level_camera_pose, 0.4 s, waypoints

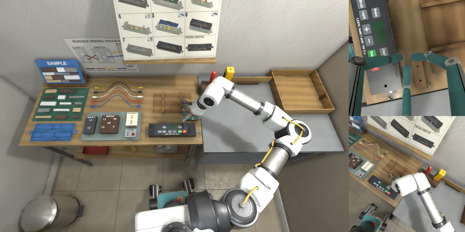R 57 875 415, -34 93 10, 62 15 77, 17, tips 0 -15 199, 13 7 200, -13 8 199. Camera 954, 0 90 44, 100 0 0
R514719354466593510562515577017t500500500i500500500m500500500

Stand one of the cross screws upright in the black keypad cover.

R527720362483598511524494597018m499501500
